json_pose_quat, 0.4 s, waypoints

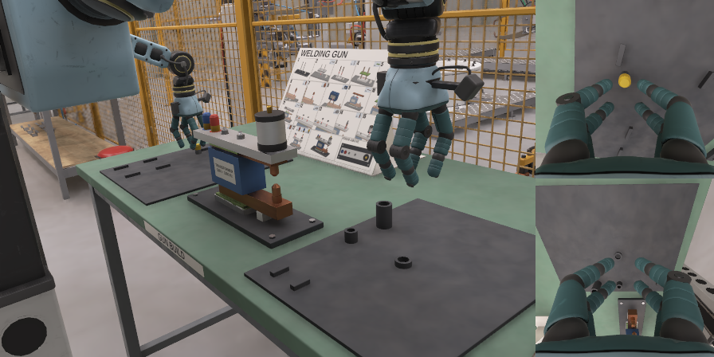R 360 -384 166, 0 0 -100, -100 0 0, 26, tips 19 -21 131, 19 21 131, -19 21 131, -19 -21 131. L 441 453 39, 0 0 -100, 26 -97 0, 31, tips 19 24 131, 19 -24 131, -19 -24 131, -19 23 131. Base. Camera -129 -778 381, 52 79 -33, 81 -58 -9
{"right": {"position": [0.360, -0.384, 0.166], "rotation": [0.002, -0.706, 0.708, 0.000], "gripper": 0.026, "thumb": [0.019, -0.021, 0.131], "index": [0.019, 0.021, 0.131], "middle": [-0.019, 0.021, 0.131], "ring": [-0.019, -0.021, 0.131]}, "left": {"position": [0.441, 0.453, 0.039], "rotation": [0.002, 0.992, 0.129, 0.002], "gripper": 0.031, "thumb": [0.019, 0.024, 0.131], "index": [0.019, -0.024, 0.131], "middle": [-0.019, -0.024, 0.131], "ring": [-0.019, 0.023, 0.131]}, "base": [0.000, 0.000, 0.000]}

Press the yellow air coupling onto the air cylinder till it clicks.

{"right": {"index": [0.019, 0.022, 0.131]}, "left": {"position": [0.441, 0.453, 0.023], "rotation": [0.002, 0.992, 0.130, 0.003], "index": [0.019, -0.023, 0.131]}}
